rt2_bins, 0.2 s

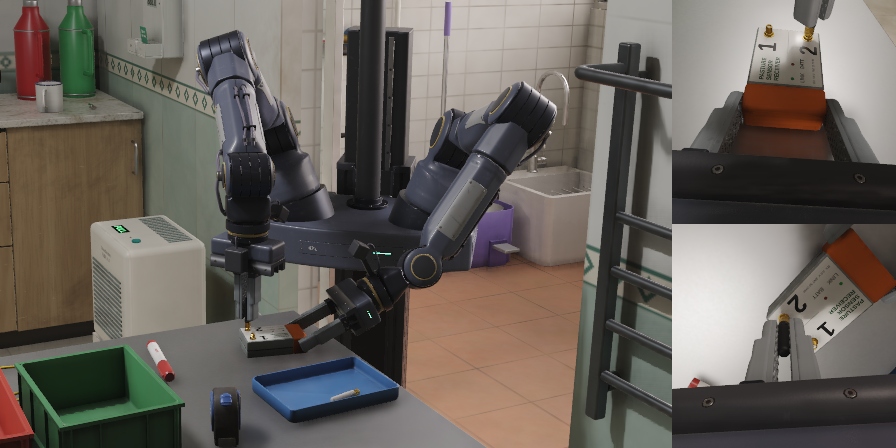R 614 -102 881, 0 0 -100, 29 96 0, 9. L 593 -18 840, 40 -80 -44, -89 -45 0, 64. Camera 2257 308 1504, -95 -16 -27, -17 99 2

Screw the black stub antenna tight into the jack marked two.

0 128 127 128 128 128 43 240 128 128 128 128 128 128 129
